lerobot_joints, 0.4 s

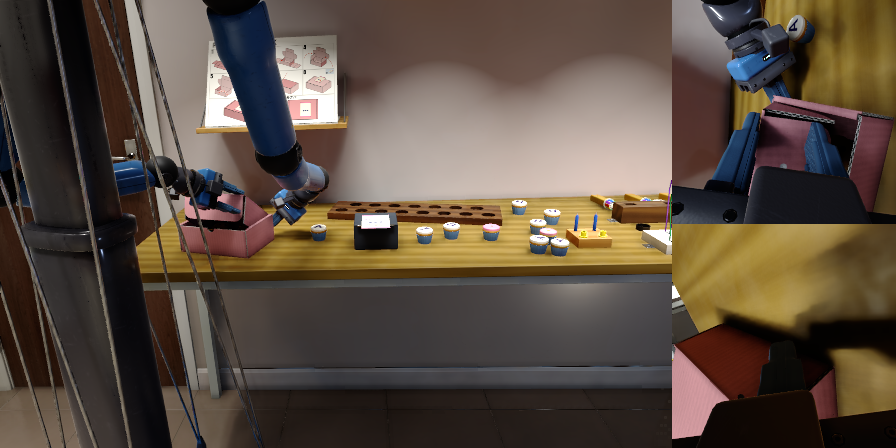R joints -7 23 51 49 -74 -7, 545 2 35, 1 73 -68, -1 -68 -73, 0. L joints -39 -27 120 -19 -35 -53, 393 12 155, 77 -39 -51, -56 0 -83, 42. Torso joints 789. Base. Camera -706 -663 493, 89 32 -31, 32 -94 -4
{"right_j1.pos": -6.7, "right_j2.pos": 22.6, "right_j3.pos": 51.0, "right_j4.pos": 49.1, "right_j5.pos": -73.7, "right_j6.pos": -7.4, "right_grip.pos": 0, "left_j1.pos": -39.4, "left_j2.pos": -27.3, "left_j3.pos": 119.6, "left_j4.pos": -19.0, "left_j5.pos": -35.4, "left_j6.pos": -53.5, "left_grip.pos": 45, "t1.pos": 788.8, "forward.pos": 0.0, "left.pos": 0.0, "turn_left.pos": 0.0}

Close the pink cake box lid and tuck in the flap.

{"right_j1.pos": -6.7, "right_j2.pos": 22.7, "right_j3.pos": 50.8, "right_j4.pos": 49.1, "right_j5.pos": -73.6, "right_j6.pos": -7.4, "right_grip.pos": 0, "left_j1.pos": -38.0, "left_j2.pos": -25.9, "left_j3.pos": 116.2, "left_j4.pos": -12.8, "left_j5.pos": -37.7, "left_j6.pos": -56.9, "left_grip.pos": 44, "t1.pos": 788.7, "forward.pos": 0.1, "left.pos": 0.1, "turn_left.pos": 0.0}
